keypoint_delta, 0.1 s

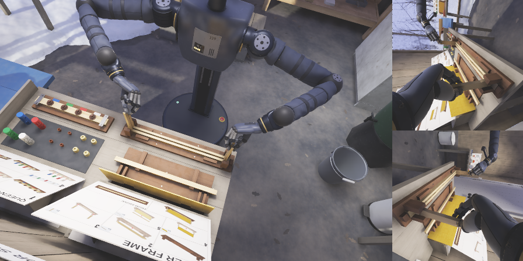R -192 781 485, -10 58 -81, 99 -3 -14, 0, tips 0 45 120, 22 53 125, 4 55 125, -10 40 66, -22 39 60. L 227 794 352, -32 72 -61, 90 3 -44, 4, tips 15 -40 124, 21 -60 127, 3 -59 126, -10 -40 63, -22 -39 57. Base. Camera 938, 9 88 47, 99 -10 0

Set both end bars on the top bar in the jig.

R497515497489504504498504502t508488505i500500499m500495497r500501499l500500500 L494504498504502502512503497t501486495i500507498m501509496r500500500l500500501 B500500500
